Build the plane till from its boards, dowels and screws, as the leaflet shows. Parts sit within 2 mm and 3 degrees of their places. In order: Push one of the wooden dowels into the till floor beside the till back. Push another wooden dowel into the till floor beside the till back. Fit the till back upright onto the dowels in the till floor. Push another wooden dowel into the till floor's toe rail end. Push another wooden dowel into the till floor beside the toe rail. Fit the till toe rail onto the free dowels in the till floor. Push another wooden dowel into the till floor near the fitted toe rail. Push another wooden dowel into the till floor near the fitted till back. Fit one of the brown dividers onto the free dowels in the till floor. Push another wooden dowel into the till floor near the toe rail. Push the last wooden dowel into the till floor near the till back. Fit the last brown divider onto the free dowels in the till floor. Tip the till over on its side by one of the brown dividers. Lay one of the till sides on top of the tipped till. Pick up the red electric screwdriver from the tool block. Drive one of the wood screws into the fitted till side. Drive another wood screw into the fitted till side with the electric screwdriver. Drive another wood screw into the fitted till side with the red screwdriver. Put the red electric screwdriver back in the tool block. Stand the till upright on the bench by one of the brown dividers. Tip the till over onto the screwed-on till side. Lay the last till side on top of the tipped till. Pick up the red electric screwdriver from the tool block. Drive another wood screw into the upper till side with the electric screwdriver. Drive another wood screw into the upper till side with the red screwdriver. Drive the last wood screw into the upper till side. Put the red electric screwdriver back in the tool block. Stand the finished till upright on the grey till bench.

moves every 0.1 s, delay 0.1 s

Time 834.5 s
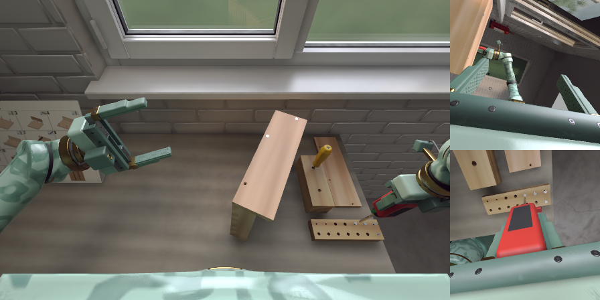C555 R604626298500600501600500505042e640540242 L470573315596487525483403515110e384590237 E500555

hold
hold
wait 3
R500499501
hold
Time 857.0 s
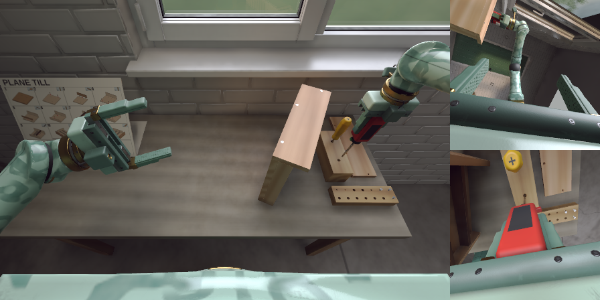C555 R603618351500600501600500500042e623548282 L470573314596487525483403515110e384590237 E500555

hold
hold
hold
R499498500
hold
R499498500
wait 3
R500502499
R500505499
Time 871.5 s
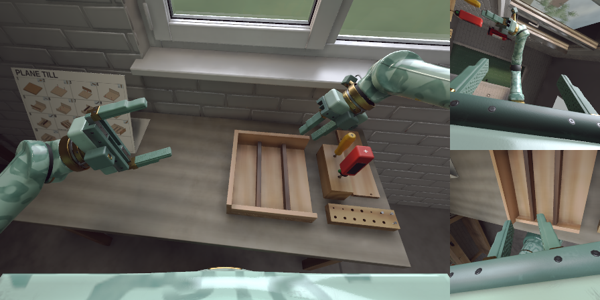C555 R557611343450587500587550501038e623547283 L470573315596487525483403515110e384590237 E500555

B523443552
B521446548
B519452542
B515461534
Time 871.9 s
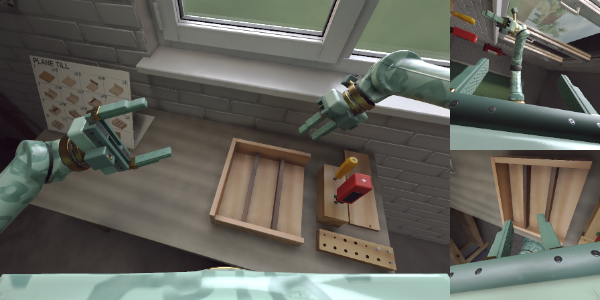C555 R557611342450587500587550501038e621547279 L470574314596487525483403515110e381590238 E500555

B510473525
B505486513
hold
hold
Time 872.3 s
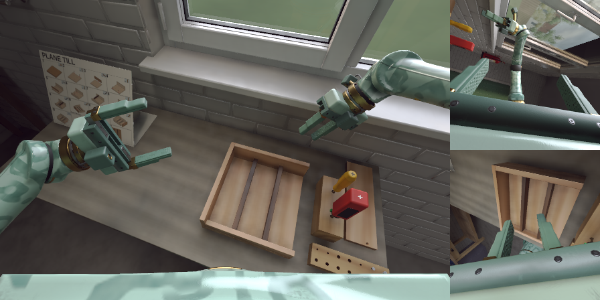C555 R557611342450586500586550501038e622547282 L470574314596487525483403515110e383590237 E500555

hold
hold
R503500500500500499500 L502501500500500501500
R512500500500500496500 L505508501501500505500
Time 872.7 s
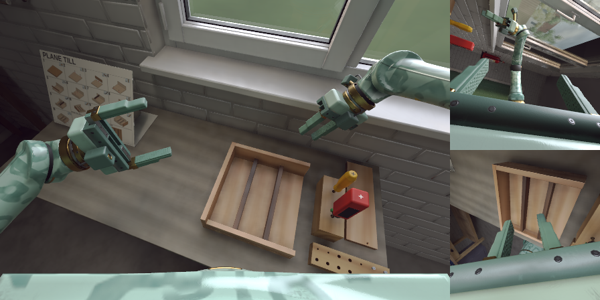C555 R557611342450587500587550501038e623547282 L470574315596487525483402515110e384590237 E500555

R525501499500500491500 L511517502502500510500
R545503499500500484500 L520531504503500518500
R560504500500500478500 L527541505504501525500
R567504500500500475500e507487492 L529547505505502528500
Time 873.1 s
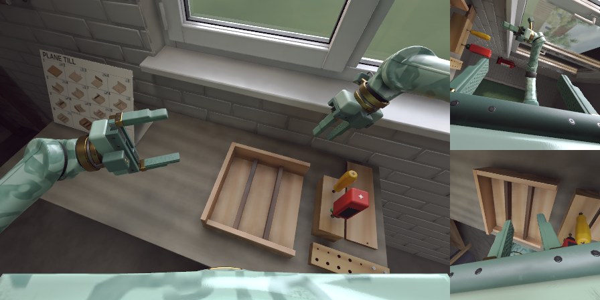C555 R571612342465594500594535501038e624545281 L477583316597505525502401512110e383588242 E500555

R565503500500500475500e505488494 L529548505505503529460
R553502500500500480500 L528549506504504530460
R537501499500500486500 L527548506504504530460
R519501499500500492500 L527548506504505529468
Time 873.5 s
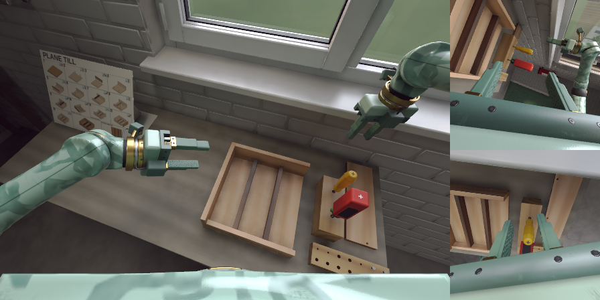C555 R596613343497600501600503501038e627540277 L490607319585547521548412503052e388586261 E500555

R507499500 L527547506503507529500
L526546506502508529500
L525546505502508529500
L525545505501509528500
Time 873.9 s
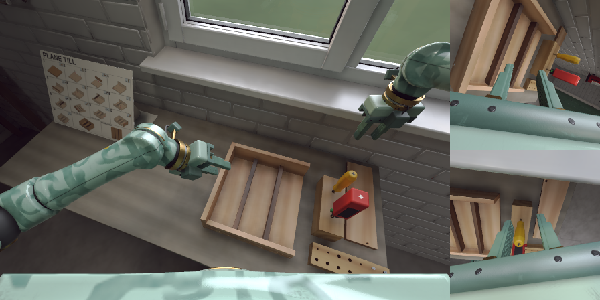C555 R598613343500600501600500501038e627540277 L501624321565575516576435495038e401590274 E500555

R500500499 L525544504500510528500
L524543504499511527500
L523542504498511526500
L522540504497511525500
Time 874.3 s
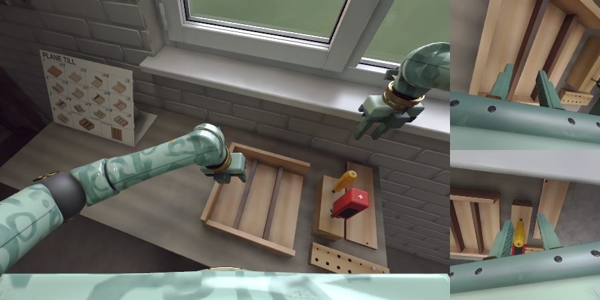C555 R598613343500600501600500501038e627540277 L511644323532594507593469482038e424590288 E500555

L521536503496510523500
L517528503497508518500
L511519502498505512500
L505510500499503506500
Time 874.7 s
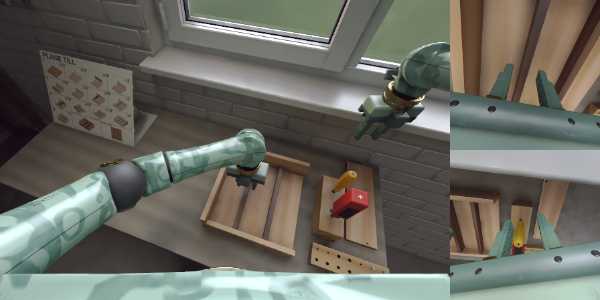C555 R598613343500600501600500501038e627540277 L519657325503600499595497470038e452587292 E500555

L501503499499501502500
L500500499
hold
L501500500
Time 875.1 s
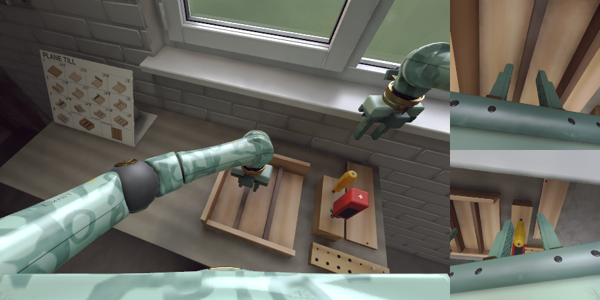C555 R598613343500600501600500501038e627540277 L520659325499600498595500468038e459586291 E500555

L500504500
L499509499
L499515499501500500500
L499519499
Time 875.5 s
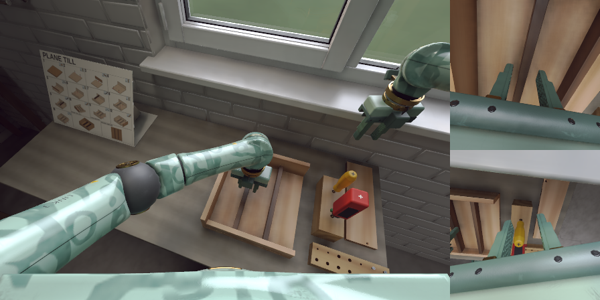C555 R598613343500600501600500501038e627540277 L520662325499600498595500468038e460586291 E500555

L499518499
L499514500
L500509500
L500506500
